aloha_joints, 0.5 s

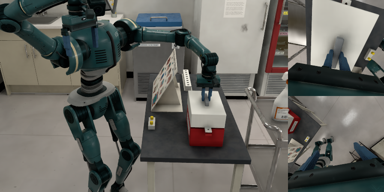R joints -6 133 37 92 -44 109 -153, 345 -335 571, 0 0 -100, 0 -100 0, 110. L joints 88 32 -94 69 -89 86 -19, 571 218 206, -2 1 -100, -82 -57 1, 20. Torso joints 456. Base. Camera 1134 -951 880, -57 68 -46, 78 63 -2
[1.538, 0.565, -1.636, 1.201, -1.561, 1.504, -0.323, 0.18, -0.111, 2.315, 0.643, 1.601, -0.761, 1.906, -2.671, 1.00, 0.456, 0.000, 0.000, 0.000]

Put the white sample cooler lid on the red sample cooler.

[1.527, 0.563, -1.639, 1.202, -1.572, 1.485, -0.320, 0.00, -0.111, 2.314, 0.643, 1.601, -0.762, 1.906, -2.671, 1.00, 0.456, 0.000, 0.000, 0.000]
